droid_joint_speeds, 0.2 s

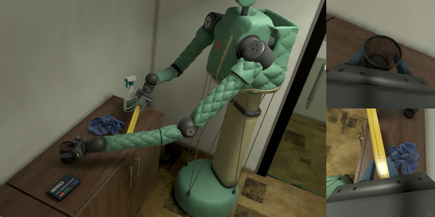R joints 11 30 -37 124 -155 69 -21, 636 -59 158, 52 41 -75, 84 -42 35, 33. L joints 39 5 -16 47 -122 31 -50, 1096 120 62, 76 -47 -45, -52 -85 1, 78. Torso joints 906. Camera 1125 1451 1276, -33 -75 -57, -94 34 10

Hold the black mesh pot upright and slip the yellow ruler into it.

[0.39, 0.16, -0.14, 0.15, 0.10, 0.23, -0.39, 0.76, 0.00, 0.00, 0.00, 0.00, 0.00, 0.00, 0.00, 0.32, 0.001]
